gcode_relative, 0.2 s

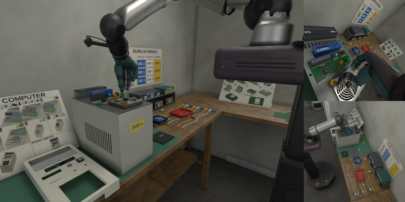R 484 189 300, 1 1 -100, 50 -87 0, 24, tips 15 27 124, 23 66 126, 6 67 126, -10 40 66, -21 39 60. Base. Camera -26 614 422, 63 -73 -26, -76 -65 0

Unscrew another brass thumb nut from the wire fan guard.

G91 G1 X3.6 Y22.2 Z0.0 A0.0 B-0.1 C-22.6 S24.5
